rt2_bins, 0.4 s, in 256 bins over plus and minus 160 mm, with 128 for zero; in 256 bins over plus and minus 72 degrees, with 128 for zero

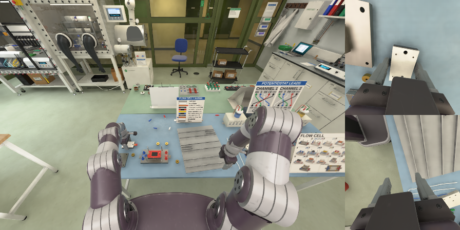R 335 -315 174, 1 0 -100, 100 0 1, 64. L 560 368 18, 0 0 -100, 100 0 0, 68. Base. Camera 26 0 868, 72 -1 -69, -1 -100 0

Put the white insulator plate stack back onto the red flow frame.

0 128 128 128 128 128 128 81 128 127 128 128 128 128 118 128 128 128
